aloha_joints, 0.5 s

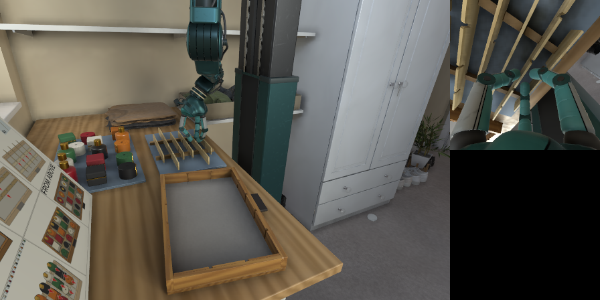R joints 117 -25 97 35 -91 59, 94 -113 804, -1 0 -100, -100 2 1, 20, tips 0 -18 152, 16 9 153, -16 9 153. Torso joints 841. Base. Camera 382 768 1179, -39 -82 -42, -91 42 3
[2.037, -0.438, 1.687, 0.616, -1.585, 1.030, 0.13, 0.000, -0.018, 0.152, 0.016, 0.009, 0.153, -0.016, 0.009, 0.153, 0.841, 0.000, 0.000, 0.000]

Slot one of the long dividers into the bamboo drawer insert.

[2.039, -0.429, 1.652, 0.617, -1.564, 1.012, 0.07, 0.000, -0.013, 0.152, 0.011, 0.006, 0.153, -0.011, 0.006, 0.153, 0.841, 0.000, 0.000, 0.000]
